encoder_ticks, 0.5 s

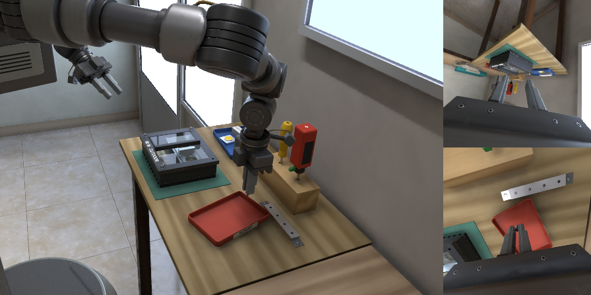R joints 94 69 -124 99 -60 -3 -40, 415 -524 79, -1 0 -100, -36 -93 0, 8. L joints 57 43 -93 130 -21 -27 65, 380 27 149, 21 -79 -57, 97 26 0, 36. Torso joints 786. Base. Camera -219 -1026 658, 63 59 -50, 71 -70 6
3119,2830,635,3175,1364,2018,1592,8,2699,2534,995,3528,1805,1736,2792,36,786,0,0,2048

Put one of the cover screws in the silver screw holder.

3046,2832,656,2893,1406,2139,1352,7,2700,2534,996,3529,1804,1736,2794,36,785,0,0,2048
